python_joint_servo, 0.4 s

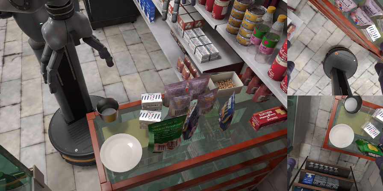R joints 132 27 -117 70 -54 97 127, 631 -82 424, 0 0 -100, 0 100 0, 151, tips 22 -87 176, 22 87 176, -22 87 176, -22 -87 176. L joints 14 109 5 103 -67 96 -53, 495 419 380, 14 -3 -99, 38 -92 8, 151, tips 22 88 176, 22 -88 176, -22 -88 176, -22 88 176. Torso joints 767. Camera 1126 -207 884, -52 37 -77, 58 82 0
right.servo_j([2.304, 0.467, -2.049, 1.229, -0.934, 1.700, 2.217])
right.gripper.move(0.151)
right.move_thumb(0.022, -0.087, 0.176)
right.move_index(0.022, 0.087, 0.176)
right.move_middle(-0.022, 0.087, 0.176)
right.move_ring(-0.022, -0.087, 0.176)
left.servo_j([0.245, 1.902, 0.086, 1.800, -1.174, 1.672, -0.929])
left.gripper.move(0.151)
left.move_thumb(0.022, 0.088, 0.176)
left.move_index(0.022, -0.088, 0.176)
left.move_middle(-0.022, -0.088, 0.176)
left.move_ring(-0.022, 0.088, 0.176)
torso.move(0.767)

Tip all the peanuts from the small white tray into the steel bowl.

right.servo_j([2.304, 0.466, -2.050, 1.227, -0.934, 1.702, 2.216])
left.servo_j([0.395, 1.720, -0.105, 1.688, -1.412, 1.654, -0.783])
